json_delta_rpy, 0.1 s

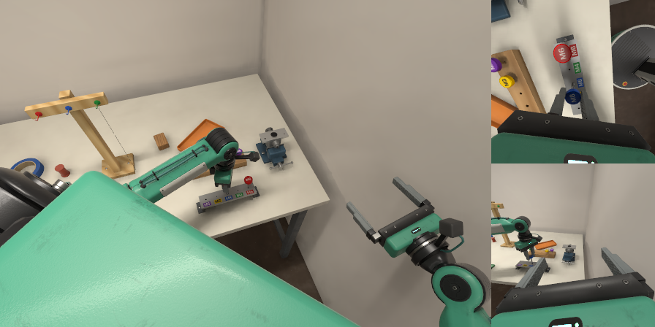R 505 -70 340, 60 78 -16, 79 -57 23, 110. L 478 321 102, 0 0 -100, -90 -43 0, 29. Camera 117 37 853, 51 30 -81, 50 -86 0

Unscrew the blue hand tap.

{"left": {"position": {"x": -0.5, "y": -0.2, "z": 0.7}, "rotation": {"roll": -0.1, "pitch": 0.1, "yaw": 10.9}, "grip": 0.21}}
